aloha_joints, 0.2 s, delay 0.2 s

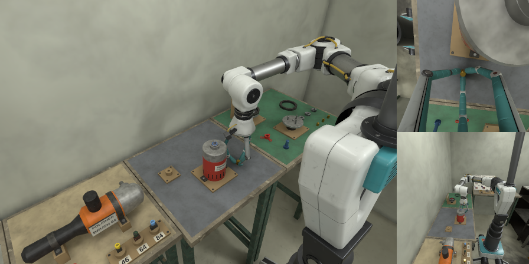R joints 93 40 -95 121 -96 85 -80, 389 -74 15, 0 0 -100, 95 -33 0, 12, tips 0 -12 198, 11 6 199, -11 6 199. Torso joints 273. Camera -57 424 662, 64 -46 -61, -60 -80 -2
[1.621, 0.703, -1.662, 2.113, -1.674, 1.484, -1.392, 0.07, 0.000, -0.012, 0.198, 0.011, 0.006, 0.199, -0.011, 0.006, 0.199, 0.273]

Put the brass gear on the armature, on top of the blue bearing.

[1.702, 0.696, -1.595, 2.120, -1.559, 1.554, -1.385, 0.00, 0.000, -0.002, 0.195, -0.003, -0.002, 0.193, 0.003, -0.002, 0.193, 0.273]
